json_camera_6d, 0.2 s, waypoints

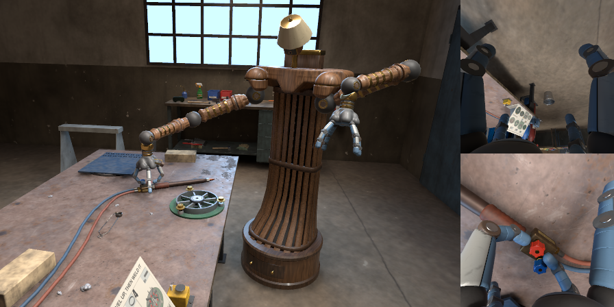R -484 179 1905, -3 95 31, -96 6 -27, 40, tips 0 -30 163, 141 0 162, 0 30 162, -144 0 159. L 487 -22 1430, -17 98 2, 93 16 33, 195, tips 0 110 179, 110 0 179, 0 -110 179, -110 0 179. Base. Camera 1571, 3 -95 -31
{"right": {"position": [-0.484, 0.179, 1.905], "rotation": [0.271, 0.305, -0.913, -0.962, 0.060, -0.266], "gripper": 0.040, "thumb": [0.000, -0.030, 0.163], "index": [0.141, 0.000, 0.162], "middle": [0.000, 0.030, 0.162], "ring": [-0.144, 0.000, 0.159]}, "left": {"position": [0.487, -0.022, 1.430], "rotation": [-0.321, -0.074, 0.944, 0.931, 0.159, 0.329], "gripper": 0.195, "thumb": [0.000, 0.110, 0.179], "index": [0.110, 0.000, 0.179], "middle": [0.000, -0.110, 0.179], "ring": [-0.110, 0.000, 0.179]}, "base": [0.000, 0.000, 0.000]}

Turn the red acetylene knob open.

{"right": {"position": [-0.483, 0.179, 1.905], "rotation": [0.271, 0.305, -0.913, -0.962, 0.058, -0.266], "gripper": 0.034, "thumb": [0.000, -0.024, 0.163], "index": [0.145, 0.000, 0.158], "middle": [0.000, 0.025, 0.162], "ring": [-0.146, 0.000, 0.158]}, "left": {"position": [0.486, -0.022, 1.430], "rotation": [-0.320, -0.074, 0.944, 0.931, 0.159, 0.328], "gripper": 0.195, "thumb": [0.000, 0.110, 0.179], "index": [0.110, 0.000, 0.179], "middle": [0.000, -0.110, 0.179], "ring": [-0.110, 0.000, 0.179]}, "base": [0.000, 0.000, 0.000]}
